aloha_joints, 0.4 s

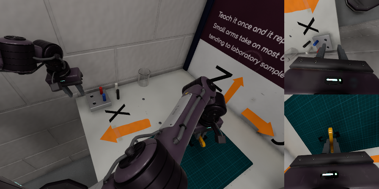R joints -31 143 1 64 -69 48 64, 502 -588 853, 5 -16 -99, -47 87 -17, 10. L joints 160 1 -129 91 -42 58 -144, 470 -39 934, 17 -8 -98, -45 88 -15, 38. Torso joints 435. Camera 149 -392 1378, 68 14 -72, 29 -95 9
[2.789, 0.009, -2.253, 1.589, -0.731, 1.021, -2.512, 0.35, -0.544, 2.496, 0.013, 1.113, -1.198, 0.830, 1.125, 0.09, 0.435]

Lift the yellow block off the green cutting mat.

[2.776, 0.027, -2.222, 1.601, -0.761, 0.997, -2.481, 0.35, -0.499, 2.502, 0.021, 1.192, -1.187, 0.806, 1.083, 0.00, 0.436]
